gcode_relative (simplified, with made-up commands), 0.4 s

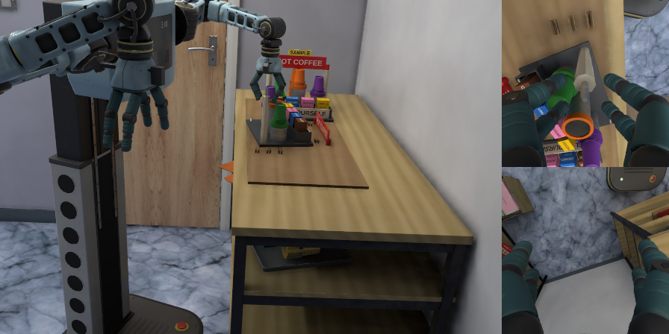R 319 -411 309, 0 0 -100, 0 100 0, 112, tips 19 -66 131, 19 66 131, -19 66 131, -19 -66 131. L 295 425 179, -1 1 -100, -99 -16 1, 39, tips 19 27 131, 19 -28 131, -19 -28 131, -19 28 131. Base. Camera 800 -1176 619, -30 87 -39, 94 35 6

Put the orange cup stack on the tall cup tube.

T2 G91 G1 X-2.0 Y13.2 Z50.9 A-0.8 B-1.1 C28.6 S38.1
T2 M100 (middle) 0.0 1.2 0.1
